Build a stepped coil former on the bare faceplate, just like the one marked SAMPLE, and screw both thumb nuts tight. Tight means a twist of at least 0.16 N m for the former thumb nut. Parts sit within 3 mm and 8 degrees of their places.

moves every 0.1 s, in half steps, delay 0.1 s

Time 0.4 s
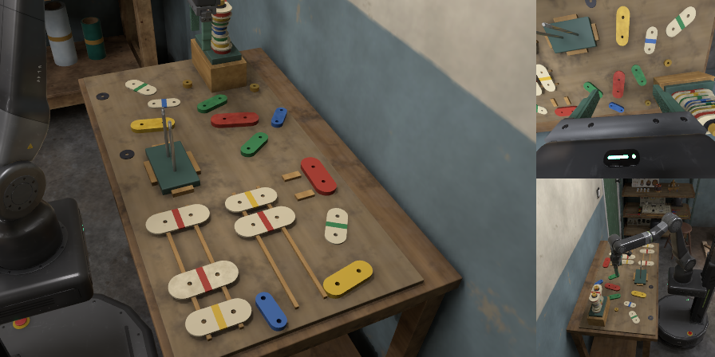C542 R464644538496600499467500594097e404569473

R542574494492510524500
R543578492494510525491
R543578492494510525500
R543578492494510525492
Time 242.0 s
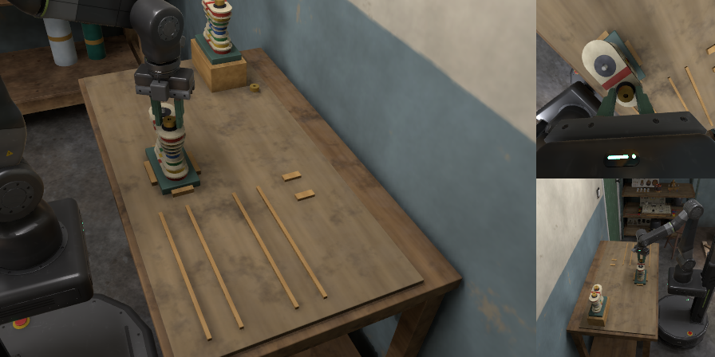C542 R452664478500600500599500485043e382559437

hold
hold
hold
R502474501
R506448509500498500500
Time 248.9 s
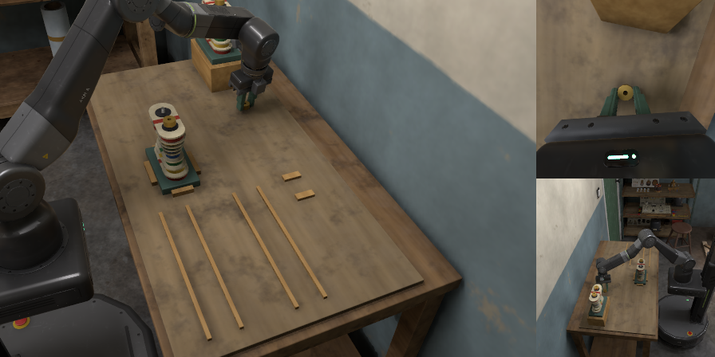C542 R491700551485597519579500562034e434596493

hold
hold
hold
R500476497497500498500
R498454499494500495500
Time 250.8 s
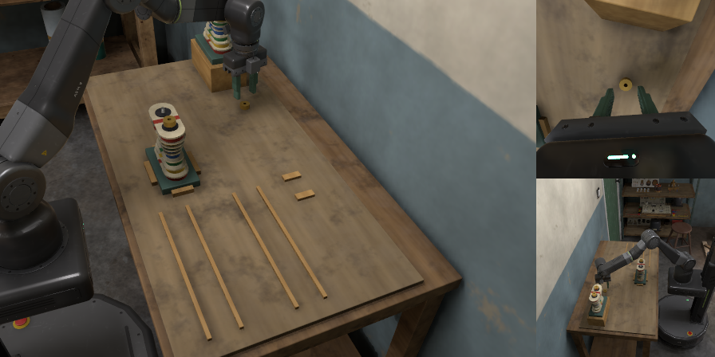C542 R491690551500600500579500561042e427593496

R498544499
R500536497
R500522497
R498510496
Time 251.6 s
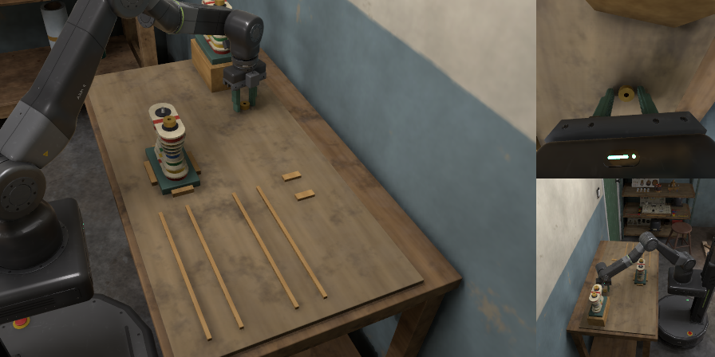C542 R491701551500600500579500561042e429597498

hold
hold
hold
hold
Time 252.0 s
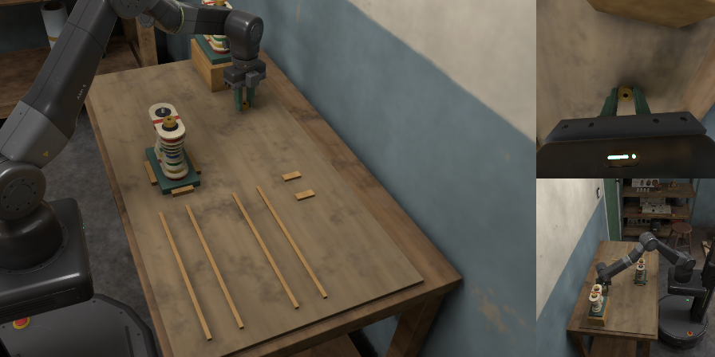C542 R491701551500600500579500562026e429597498

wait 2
R498472496
R494444491500502500500
R480426473500504500500
R465426454500506500500
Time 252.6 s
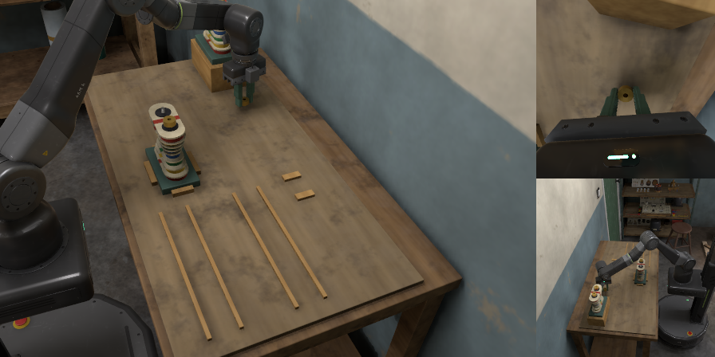C542 R490695550500600500579500561026e427594496

R452434437500508500500
R447446428500508500500
R445452424500508500500
R443454422500510500500
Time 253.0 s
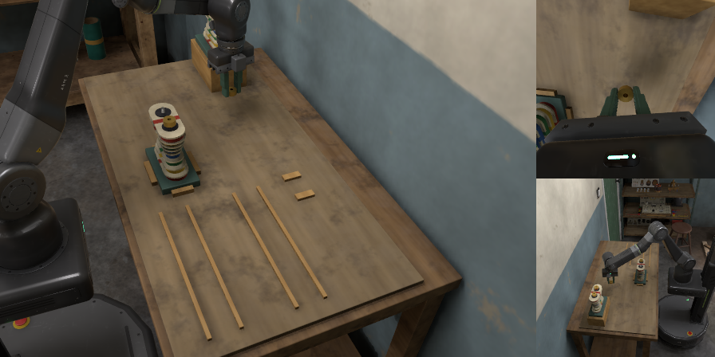C542 R481681538500600500582500557026e418580484

R443454422499510502500
R443452422499510502500
R444452425499510502500
R442452424500508500500
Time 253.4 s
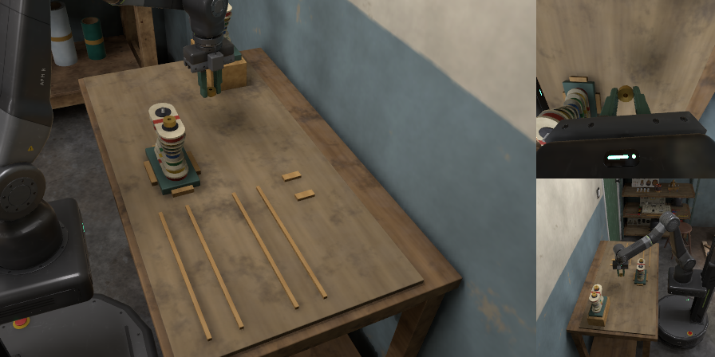C542 R470672523500600500586500552026e406568469

R442454424500508500500
R445454424499510502500
R445456426499510502500
R447460430500508500500
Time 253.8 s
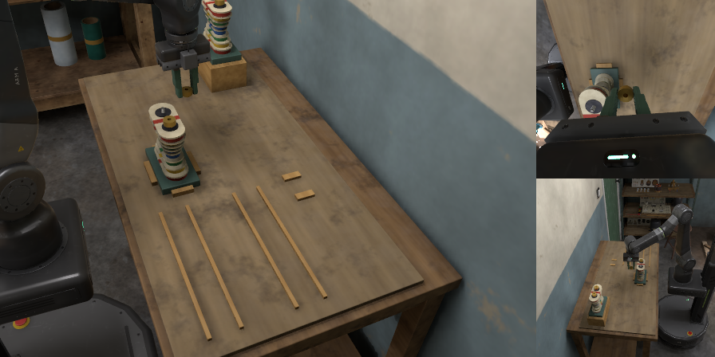C542 R457661504500600500589500545026e393561451

R456476442500506500500
R466494455499504502500
R481512476
R494520491500502500500
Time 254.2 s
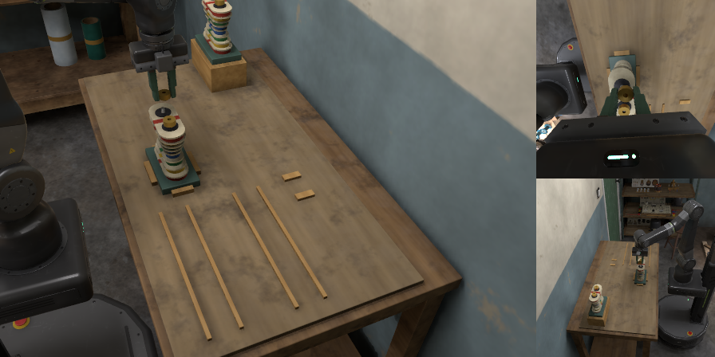C542 R448656493500600501591499541026e382559438

R500514500
hold
R500500500
hold
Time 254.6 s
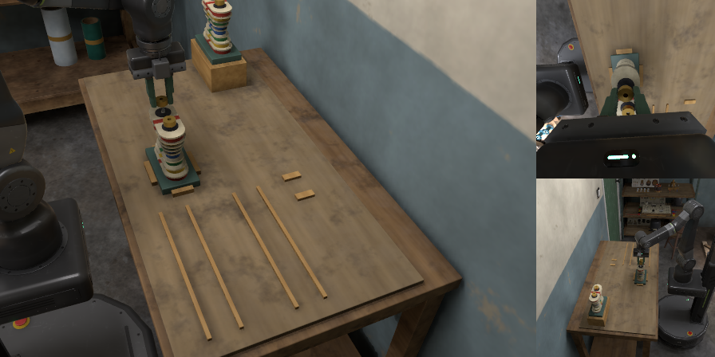C542 R446659491500600501592500539026e382559438

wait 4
R500500500
hold
hold
hold
R500502500
R500504500
R500504500
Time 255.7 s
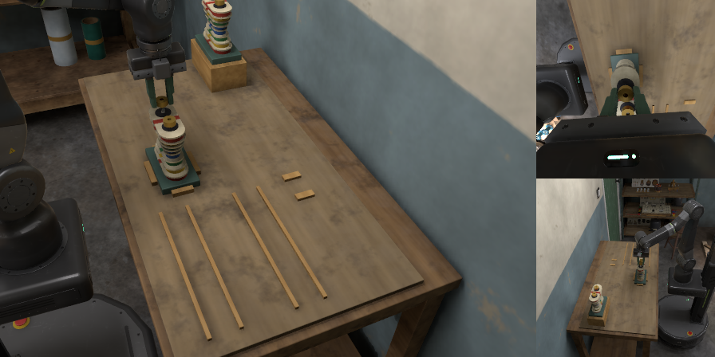C542 R446659491500600501592500539026e382559439

R500506500
R500508497
R500508497
R500506500
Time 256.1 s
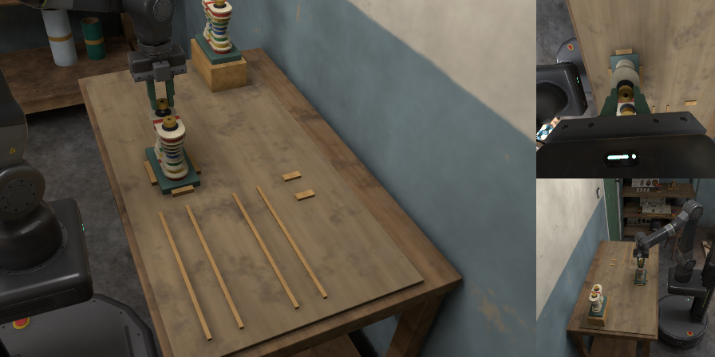C542 R446661491500600500592500539026e383559439

R500506500
hold
hold
R500502500500542500500
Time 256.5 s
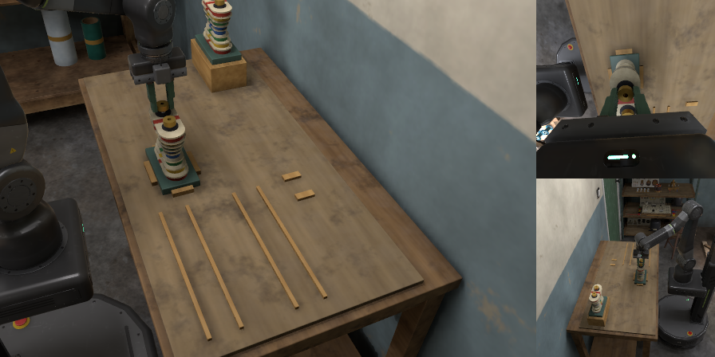C542 R446662491500600500592500539026e383559440

R500502500500584500500
R500502500500598500500
R500502500500592500500
R500502500500558500500
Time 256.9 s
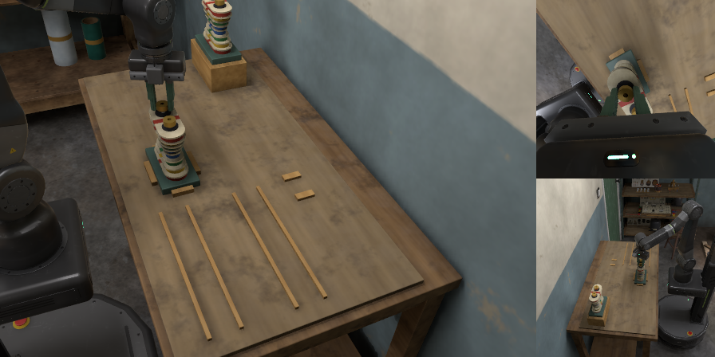C542 R446662491500600500600500491026e383559440

R500502500500522500500
hold
hold
R500500500
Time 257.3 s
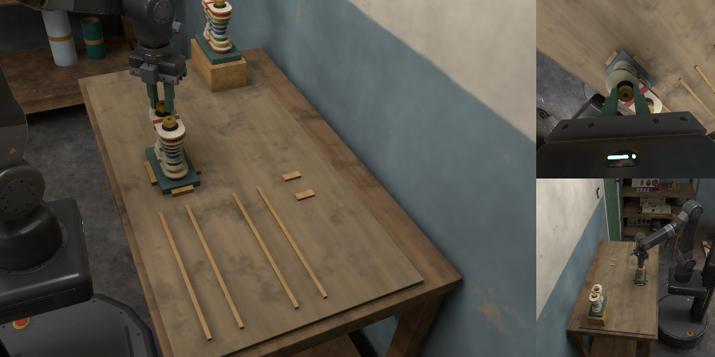C542 R446662491500600500594500466026e383559440

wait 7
R500500500500500500510
hold
hold
hold
hold
hold
hold
R500500497500472500500
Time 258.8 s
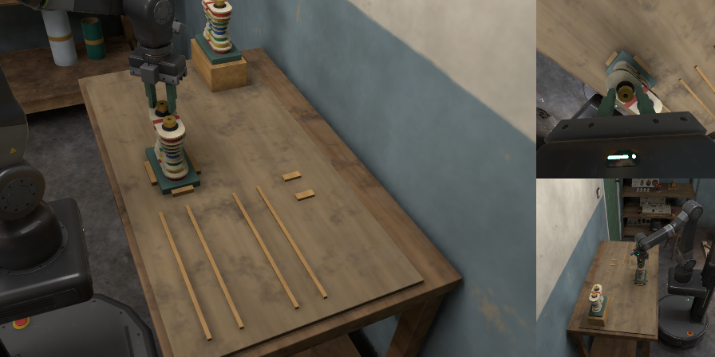C542 R446662491500600500594500466036e383559440

R498500499500430500500
R500500500500406500500
R500500500500398500500
R501500498500398500500
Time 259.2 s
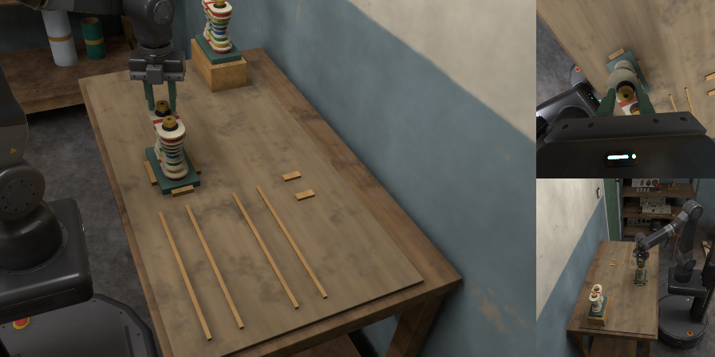C542 R446662491500600500600500500036e383559440

R498500499500398500500
R498500499500398500500
R500500500500398500500
R501500498500398500500
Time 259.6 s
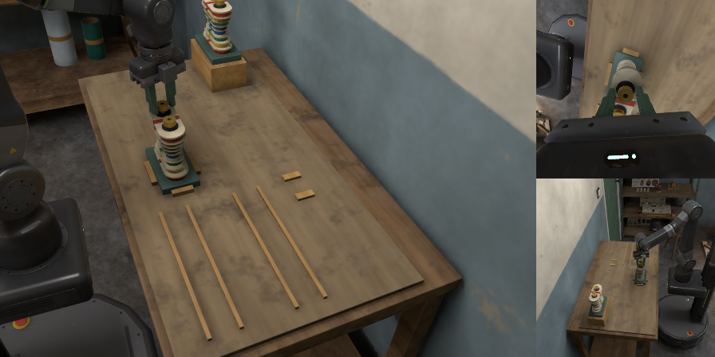C542 R446662491500600500564500577036e383559440

R501500498500396500500
R498498499500396500500
R498498499500398500500
R500500500500398500500
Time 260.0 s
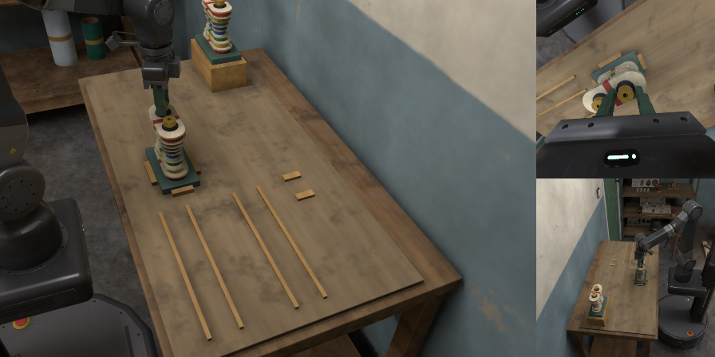C542 R446662491500600500491500600036e383559440

R500500500500398500500
R500500500500398500500
R498500499500398500500
R498500499500398500500
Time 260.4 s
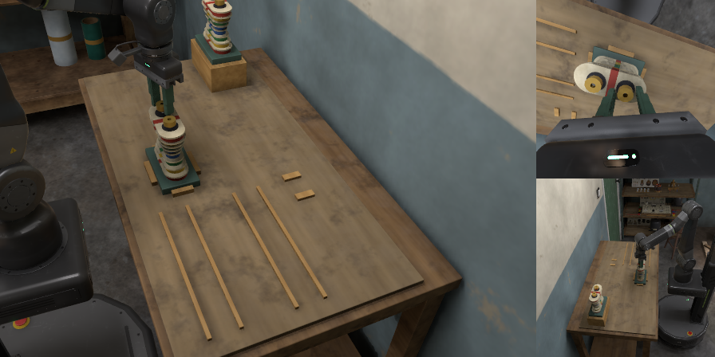C542 R446662491500600500423500564036e383559440

R500498497500398500500
R501498498500396500500
R500500500500396500500
R500500500500398500500
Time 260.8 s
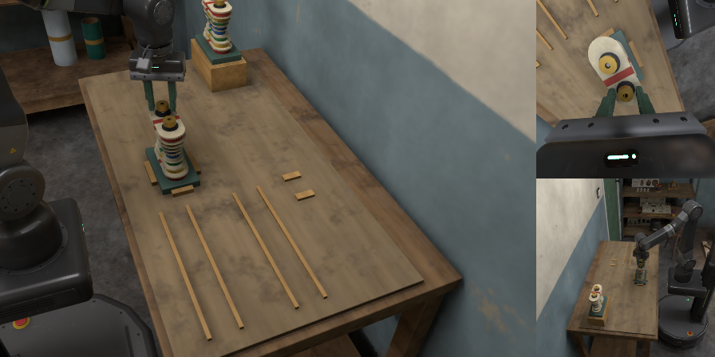C542 R446662491500600500400500491036e383559440

R500500500500398500500
R500500500500398500500
R498500499501398498500
R500500497501424498500
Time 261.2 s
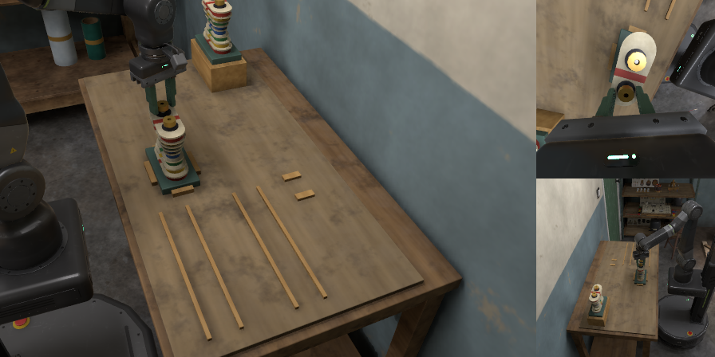C542 R446662491500600500436499423036e384559440

R500498497500466500500
hold
R500500500500500500486
hold
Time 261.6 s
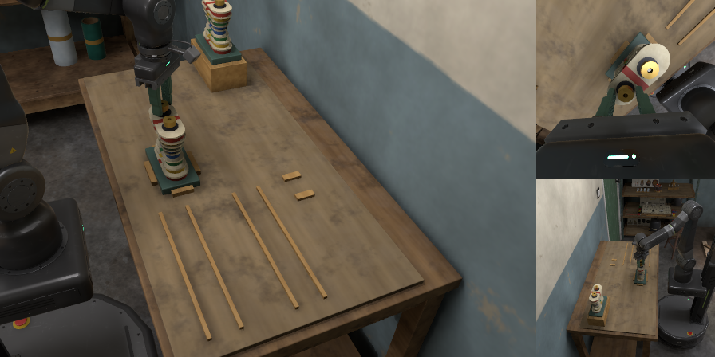C542 R446662491500600500466500406036e383559440

hold
hold
R500498500500502500500
R500498500500528500500
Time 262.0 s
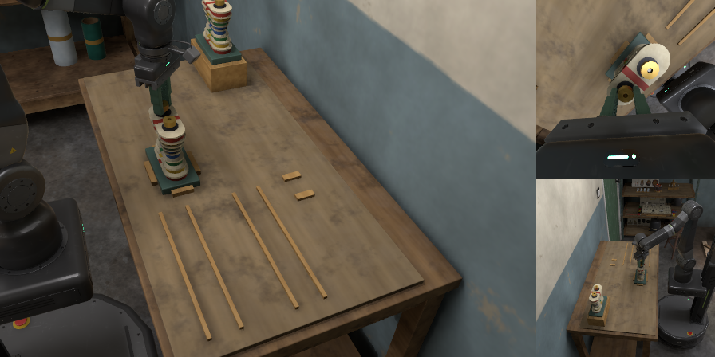C542 R446662491500600500466500406027e383559440

R500500500500570500500
R500500500500596500500
R500500500500602500500
R500500500500602500500
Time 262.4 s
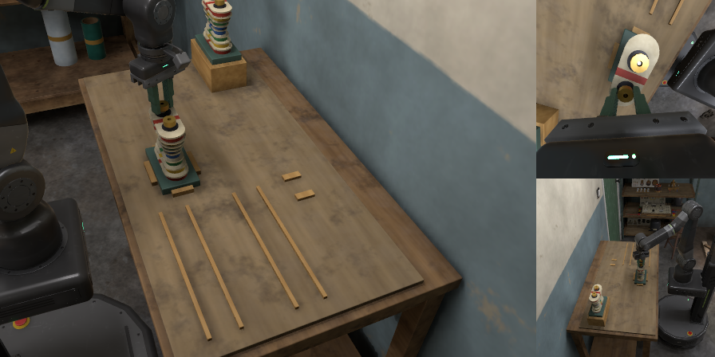C542 R446662491500600500428500430027e383559440

R500500500500602500500
R500500500500602500500
R500500500500602500500
R500500500500602500500
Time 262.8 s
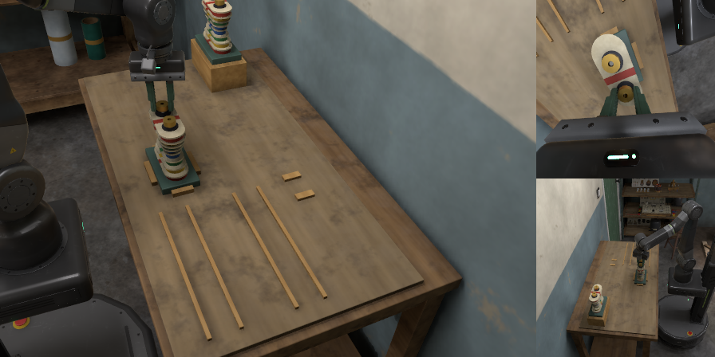C542 R446662491500600500400500501027e383559440

R500500500500604500500
R500500500500604500500
R500500500500602500500
R500500500500602500500
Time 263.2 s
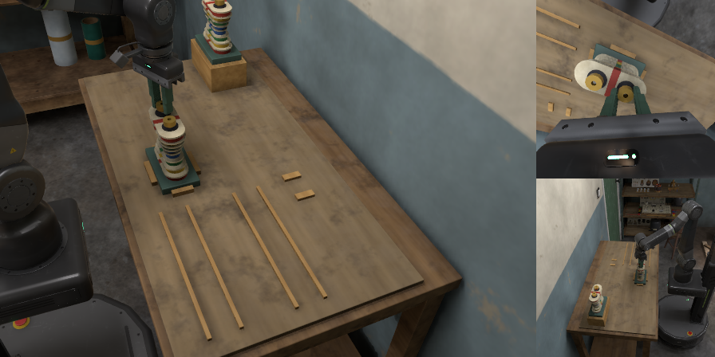C542 R446662491500600500430500572027e383559440

R500500500500602500500
R500500500500602500500
R500500500500602500500
R500500500500604500500
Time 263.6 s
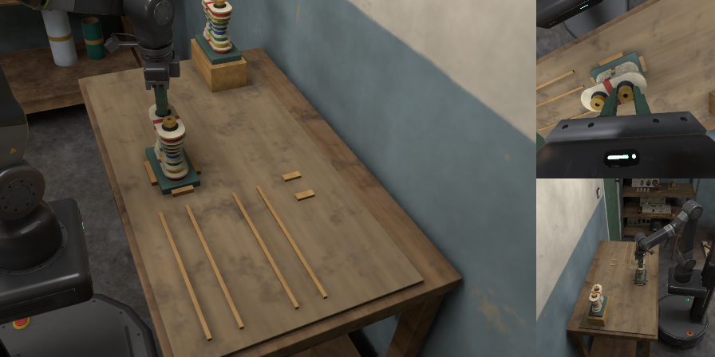C542 R446662491500600500501500600027e383559440

R500500500500604500500
R500500500500602500500
R500500500500602500500
R500500500500602500500
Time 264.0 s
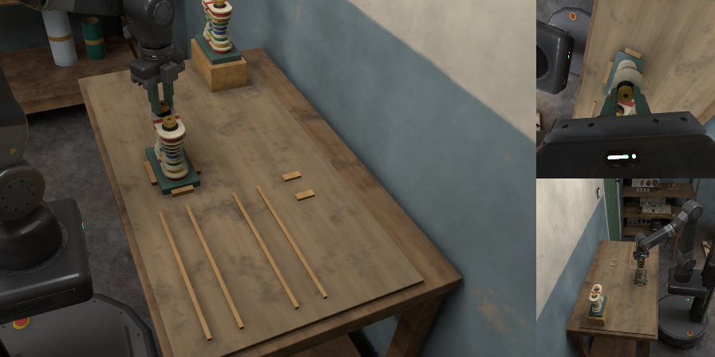C542 R446662491500600500571500570027e383559440

R500500500500602500500
R500500500500604500500
R500500500500602500500
R500498500500576500500
